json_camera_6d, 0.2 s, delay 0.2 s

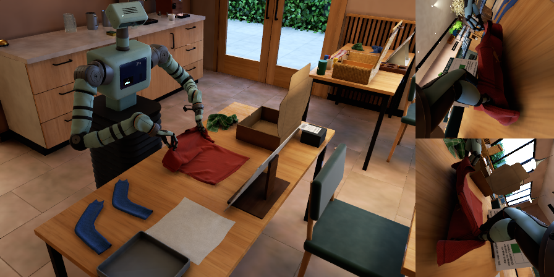R -171 48 1595, 29 92 28, 91 -35 23, 0, tips 11 37 105, 18 43 106, 2 44 105. L -32 -44 1843, 29 91 29, -2 -30 95, 0, tips 9 -38 103, 18 -39 104, 2 -43 108. Base. Camera 968, 2 -87 -50
{"right": {"position": [-0.171, 0.048, 1.595], "rotation": [-0.313, -0.187, 0.931, 0.905, -0.355, 0.233], "gripper": 0.000, "thumb": [0.011, 0.037, 0.105], "index": [0.018, 0.043, 0.106], "middle": [0.002, 0.044, 0.105]}, "left": {"position": [-0.032, -0.044, 1.843], "rotation": [-0.957, 0.280, 0.070, -0.017, -0.297, 0.955], "gripper": 0.000, "thumb": [0.009, -0.038, 0.103], "index": [0.018, -0.039, 0.104], "middle": [0.002, -0.043, 0.108]}, "base": [0.000, 0.000, 0.000]}

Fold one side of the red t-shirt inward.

{"right": {"position": [-0.185, 0.056, 1.584], "rotation": [-0.314, -0.188, 0.931, 0.906, -0.354, 0.234], "gripper": 0.000, "thumb": [0.018, 0.073, 0.083], "index": [0.015, 0.019, 0.092], "middle": [0.004, 0.032, 0.099]}, "left": {"position": [-0.062, -0.022, 1.845], "rotation": [-0.957, 0.289, 0.029, -0.057, -0.286, 0.957], "gripper": 0.000, "thumb": [0.018, -0.070, 0.083], "index": [0.014, -0.016, 0.090], "middle": [0.005, -0.026, 0.097]}, "base": [0.000, 0.000, 0.000]}
